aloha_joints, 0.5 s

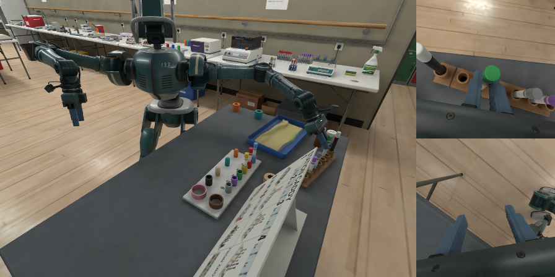R joints 127 57 -117 117 -79 80 -54, 428 -243 913, 18 0 -98, -92 -35 -17, 60. L joints 62 95 -70 69 71 -49 39, 387 795 847, 38 53 -76, 81 -59 -1, 12. Torso joints 256. Base. Camera 1140 371 1333, -83 -8 -55, -10 99 1
[1.083, 1.653, -1.230, 1.208, 1.231, -0.854, 0.675, 0.11, 2.215, 0.990, -2.045, 2.046, -1.379, 1.389, -0.950, 0.55, 0.256, 0.000, 0.000, 0.000]

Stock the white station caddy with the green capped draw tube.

[1.086, 1.763, -1.210, 1.409, 1.196, -0.918, 0.779, 0.09, 2.215, 0.990, -2.045, 2.045, -1.378, 1.389, -0.950, 0.55, 0.256, 0.000, 0.000, 0.000]
